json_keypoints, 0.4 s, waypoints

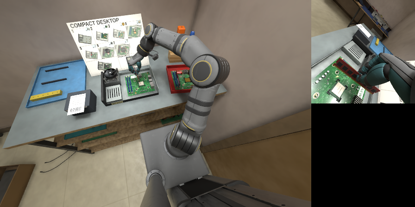R 469 122 109, -5 2 -100, 3 100 2, 0, tips 12 35 104, 19 43 106, 4 45 105. Base. Camera 4 140 535, 48 -14 -86, -28 -96 0
{"arm": {"points": [474.1, 119.8, 228.9, 468.4, 112.4, 108.8, 468.9, 132.4, 109.2], "thumb": [12.2, 34.7, 104.0], "index": [19.2, 43.0, 105.8], "middle": [3.5, 45.1, 105.0]}, "base": [0.0, 0.0, 0.000]}

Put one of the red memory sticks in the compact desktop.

{"arm": {"points": [479.1, 163.6, 188.3, 473.7, 162.6, 68.0, 473.8, 182.5, 69.5], "thumb": [15.7, 52.5, 96.5], "index": [16.6, 30.8, 100.6], "middle": [3.9, 37.7, 101.1]}}
